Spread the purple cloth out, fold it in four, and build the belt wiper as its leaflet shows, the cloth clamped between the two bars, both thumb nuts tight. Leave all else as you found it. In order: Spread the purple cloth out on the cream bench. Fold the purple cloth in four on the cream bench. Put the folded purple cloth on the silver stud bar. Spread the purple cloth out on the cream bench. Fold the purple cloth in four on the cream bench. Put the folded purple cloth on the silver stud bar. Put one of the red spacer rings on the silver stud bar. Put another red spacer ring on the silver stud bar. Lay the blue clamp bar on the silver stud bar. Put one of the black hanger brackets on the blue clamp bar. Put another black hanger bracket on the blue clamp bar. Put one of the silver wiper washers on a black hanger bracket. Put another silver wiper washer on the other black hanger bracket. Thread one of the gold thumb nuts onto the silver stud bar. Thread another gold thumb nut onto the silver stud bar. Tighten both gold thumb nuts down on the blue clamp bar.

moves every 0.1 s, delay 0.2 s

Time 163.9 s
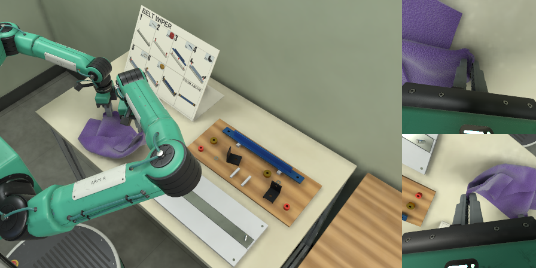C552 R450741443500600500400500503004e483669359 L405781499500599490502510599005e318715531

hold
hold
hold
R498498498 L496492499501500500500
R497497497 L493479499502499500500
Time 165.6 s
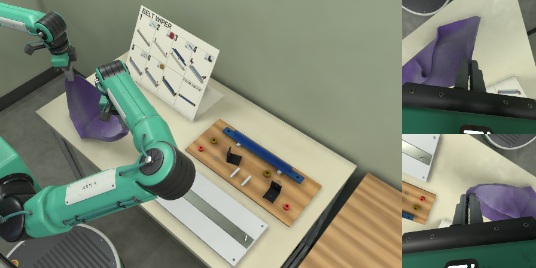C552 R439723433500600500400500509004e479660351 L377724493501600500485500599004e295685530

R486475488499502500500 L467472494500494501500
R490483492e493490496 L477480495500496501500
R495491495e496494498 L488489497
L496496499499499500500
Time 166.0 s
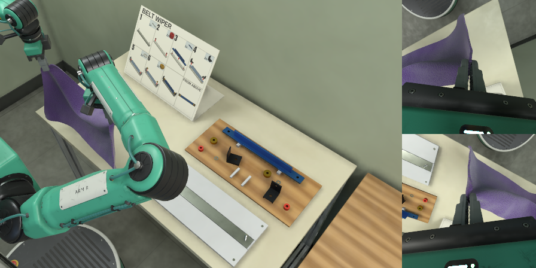C552 R433712429500600500401500511004e476655348 L363712490500600501477499597004e284681528

hold
hold
hold
hold
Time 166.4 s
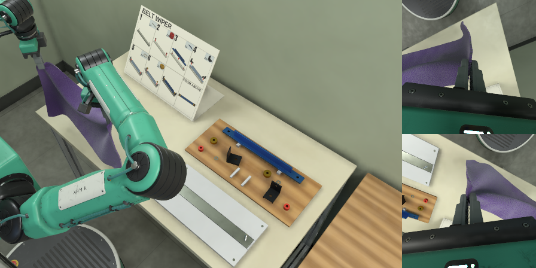C552 R432712428500600500401500511004e476654348 L363711490500600500477500597004e282681528

L499499498
L500499498
hold
hold
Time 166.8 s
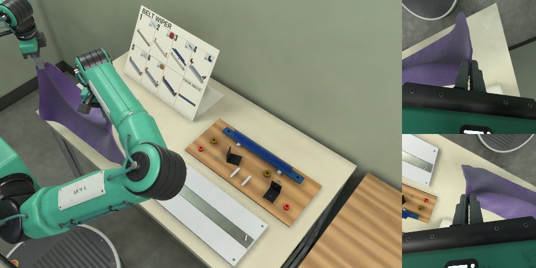C552 R432712428500600500401500511004e476654347 L363711490500600500477500597004e282681528

hold
hold
hold
hold
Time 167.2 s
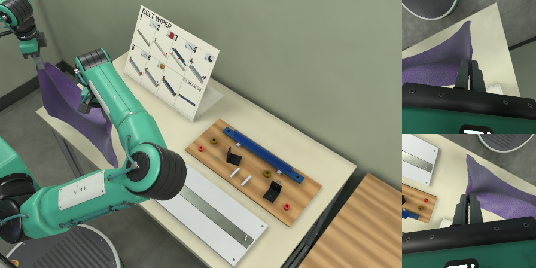C552 R432712428500600500401500511004e476654347 L363711490500600500477500597004e283681528

hold
hold
hold
hold
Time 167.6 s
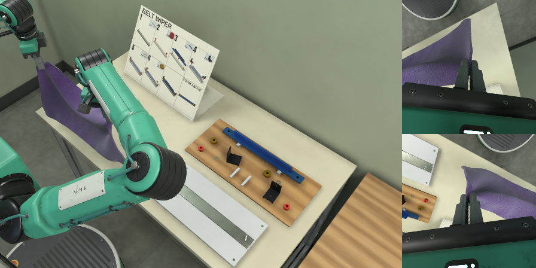C552 R432712428500600500401500511004e476654347 L363711490500600500477500597004e283681528

hold
hold
hold
hold
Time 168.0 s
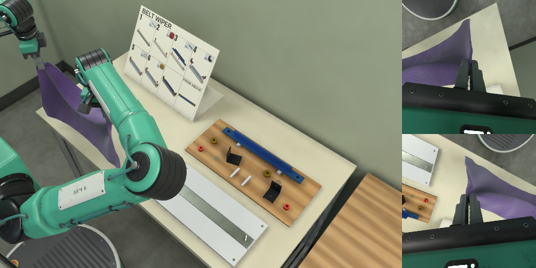C552 R432712428500600500401500511004e476654347 L363711490500600500477500597004e283681528

hold
hold
hold
hold
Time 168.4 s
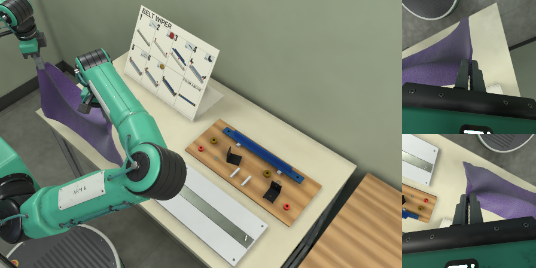C552 R432712428500600500401500511004e476654347 L363711490500600500477500597004e283681528

hold
hold
hold
hold
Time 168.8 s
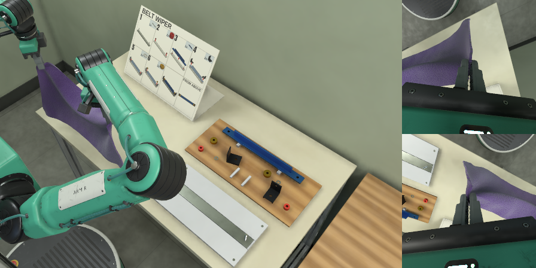C552 R432712428500600500401500511004e476654347 L363711490500600500477500597004e283681528

hold
hold
hold
hold
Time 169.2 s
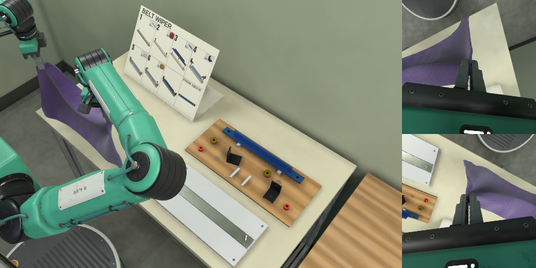C552 R432712428500600500401500511004e476654347 L363711490500600500477500597004e283681528

hold
hold
hold
hold
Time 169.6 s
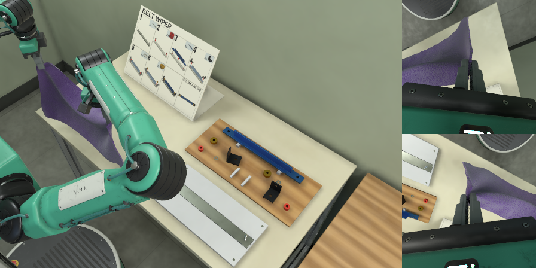C552 R432712428500600500401500511004e476654347 L363711490500600500477500597004e283681528

hold
hold
hold
hold
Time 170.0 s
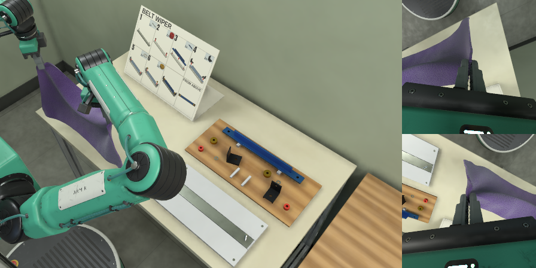C552 R432712428500600500401500511004e476654347 L363711490500600500477500597004e283681528

hold
hold
hold
hold
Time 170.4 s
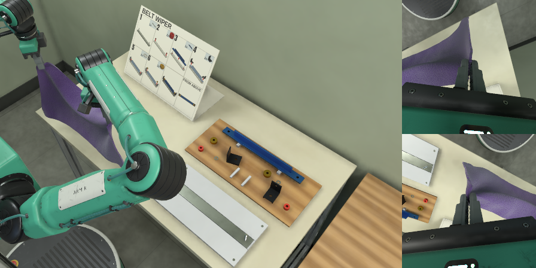C552 R432712428500600500401500511004e476654347 L363711490500600500477500597004e283681528

hold
hold
R502510500 L501509501
R505521503 L503521504
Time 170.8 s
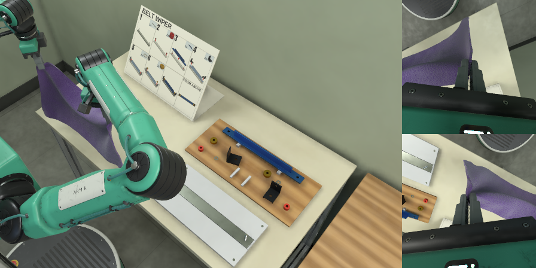C552 R432712428500600500401500511004e476654347 L363711490500600500477500597004e283681528

R508535506 L506535508e499515504
R510543508 L507543511e499518504
R512547510 L509547513e500522505
R513544512 L511544514e504520504
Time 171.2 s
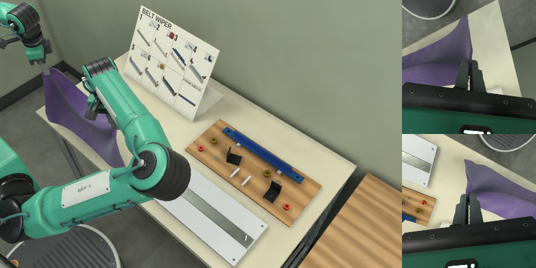C552 R436725431500600499401500511004e479659351 L365724493500600500477500597004e282687529

R516540515 L514540516e507519504
R519537519 L518538520
R522536524e506516523 L522537523
R524536527501500500500 L525536526
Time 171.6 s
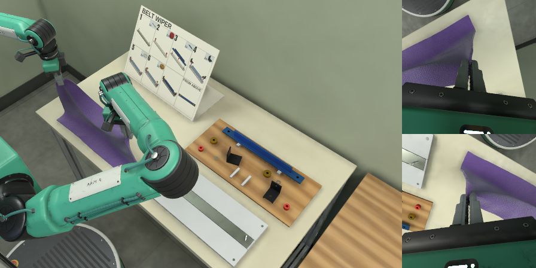C552 R442743438500600499401500511004e483667358 L371742501500600500477500597004e285695531

R525536528 L526535528
R526536528 L526536528
R525535527 L526534527
R524533526 L525532526
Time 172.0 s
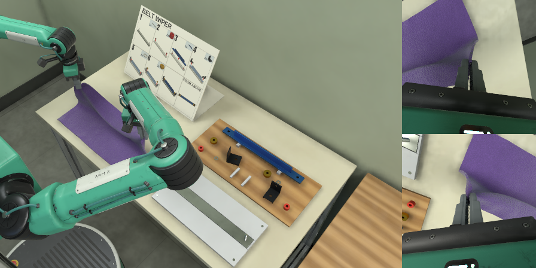C552 R454760451500600499401500511004e485675368 L383760514500600500476500597004e292702533

R522529524e500517524 L523528524
R520524523 L521525521
R518520521 L519521520
R518520519 L518519519e520507499
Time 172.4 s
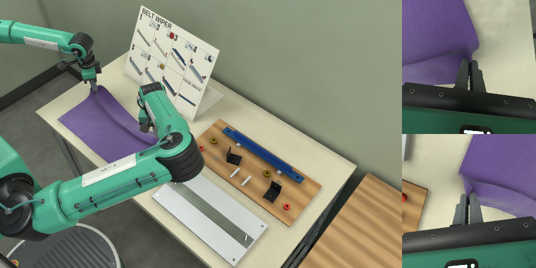C552 R462771460500600499401500511004e485682378 L391770523500600500476500597004e300708533

R516517517 L516516516
R513513514 L514512514
R507506508 L508507508
R502501502
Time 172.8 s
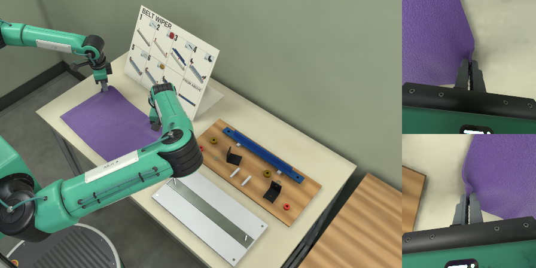C552 R469779468500600499401500511004e484689384 L398778531500600500476500597004e306711533

hold
hold
hold
R504500499500500500523 L499499503500500500522
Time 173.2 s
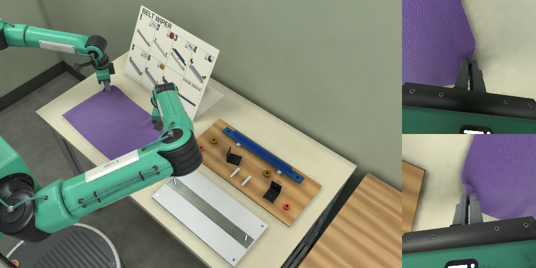C552 R470779468500600500401500511004e484689384 L398778532500600500476500597004e307711533

R508500498500500500540 L498499507500500500540
R510499498500500500540 L497499510500500500540
R509497498500500500521 L497498509500500500522
R505489499 L498489505
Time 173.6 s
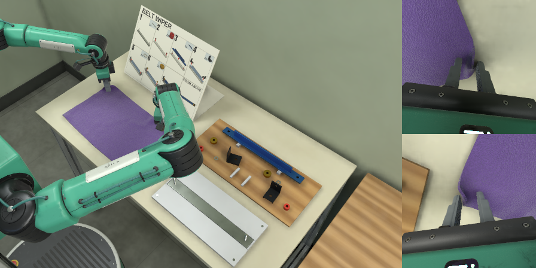C552 R473779468500600500401500511046e484690383 L398778535500600500476500597044e306711533

R501480498 L498480501
R496473495500497499500 L496473496501503500500
R492472491500494499500e499485492 L493472491501506500500
R485480484500488499500e500486489 L486479482501512501500
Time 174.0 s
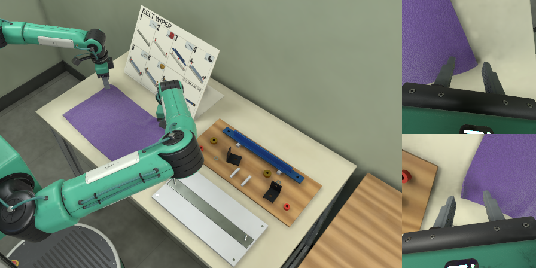C552 R473771467501600500400501508048e485687381 L396771535500600501479500598048e304709533

R477489477500482498500 L479489474502518501500
R468495469500475497500 L471496466503525500500
R463495464501470497500 L467496460503530500500
R459495461501468497500 L464495456503532500500
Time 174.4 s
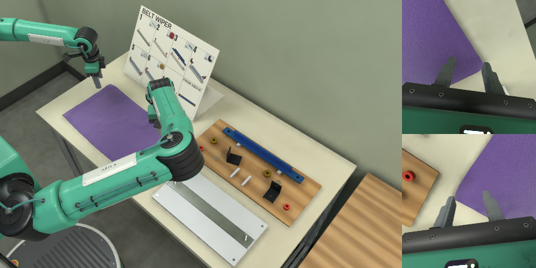C552 R463767457504600501402504479048e485681374 L387766524501600504508496600048e297706533

R459496460501468497500e501493479 L464495455503532499500e474496499
R461497462501469497500e500493482 L466496458502531499500
R465496466501472498500e501495483 L469496462502528499500
R472496474501479499500 L477497470501522499500
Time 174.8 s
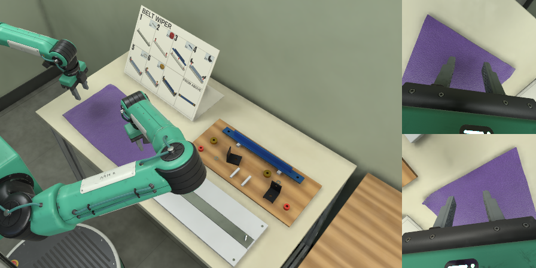C552 R447765441507600506421509439048e486678365 L374765505505600508551491586048e286704532

R481498481500485499500 L484498478500515500500
R490500490500492500500 L492499489500508500500
L497499496
hold
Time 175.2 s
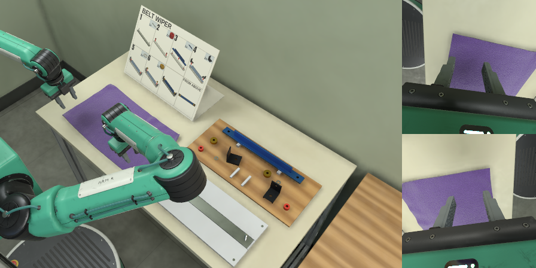C552 R440765435507599508434511426048e487678361 L368764498507599508566489575048e281704531

hold
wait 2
R500499500
hold
hold
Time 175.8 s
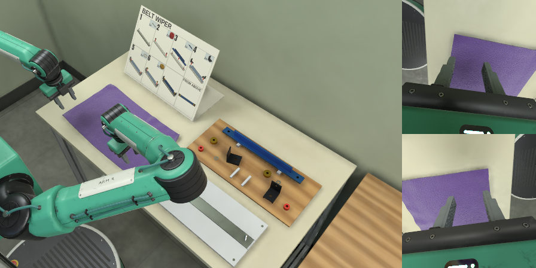C552 R440765435507599508434510426048e487678361 L368764498507599508566489575048e281704531

hold
R498508496 L497508498
R496517492 L495517498
R495525489 L493525498
R496527490e503512505 L493527497499500501500
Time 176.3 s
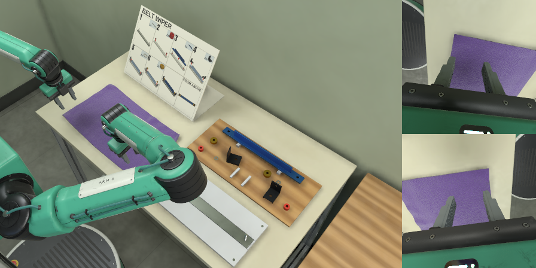C552 R440767434507599508434510426048e487680361 L368767498507599508566489575048e280706531

R497525491 L494524497
R497520494 L496519498500501500500
R498516496 L498516498
R499513498 L499513498
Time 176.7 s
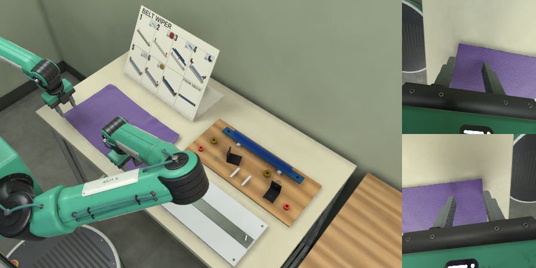C552 R438778430507599508434510426048e488685363 L365777497506600507566491575048e279711531

R500508499 L499508499
hold
hold
R501502501500500500489 L501502501500500500490
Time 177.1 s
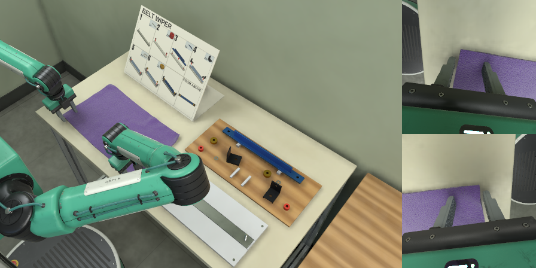C552 R438782430507599507434510426048e489687364 L365781497506600507566490574047e279713531

R503502503500500499477 L503502503500500500490
R504502504 L505502505501500500490
R505501505500500499490 L505501505501499500490
R504500505500500500490 L505501506501499499490
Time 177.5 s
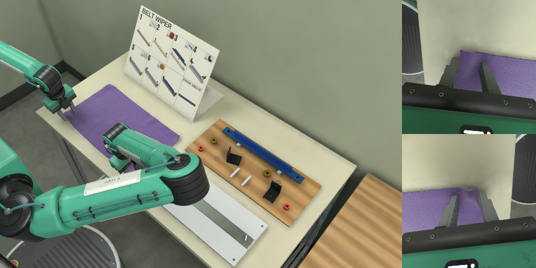C552 R439782431507599507434510425025e489687364 L365782497506600507567491574037e280713531

R504500504500500500492 L504501505501500499490
R503500503501500500492 L504500504500500499490
R503501502500500500494 L503500502500500500491
R502501501500500500494 L502500502500500500491
